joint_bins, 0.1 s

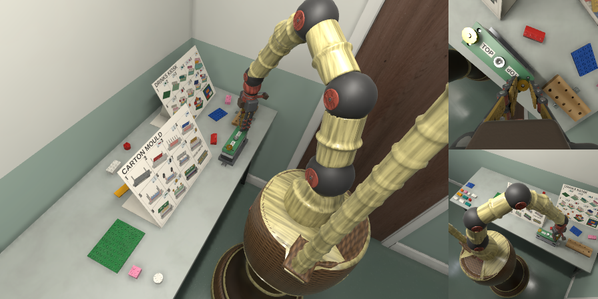R joints 36 18 39 92 0 30 -93, 462 -315 114, 0 0 -100, 83 -55 0, 27. Torso joints 299. Base. Camera 79 556 993, 31 -58 -75, -81 -57 11

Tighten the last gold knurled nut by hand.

128 128 128 128 128 128 170 1 128 128 128 128
